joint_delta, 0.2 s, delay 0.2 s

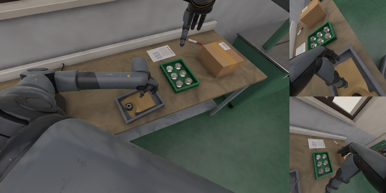R joints 93 36 -63 84 -117 87 -115, 583 64 1265, 0 0 -100, 100 0 0, 96, tips 17 -13 122, 29 106 123, 6 107 125, -18 107 121. L joints 27 59 -55 118 45 -66 29, 469 170 939, -26 19 -95, -80 51 32, 66, tips 17 -4 125, 27 -86 125, 6 -87 125, -16 -86 121. Torso joints 807. Camera 112 27 1546, 47 21 -86, 41 -91 0

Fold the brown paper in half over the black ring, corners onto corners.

R500500500501500501501500i500500500m500500500r500500500 L270615551626284691596477t500489498i499512500m500513500r501513500
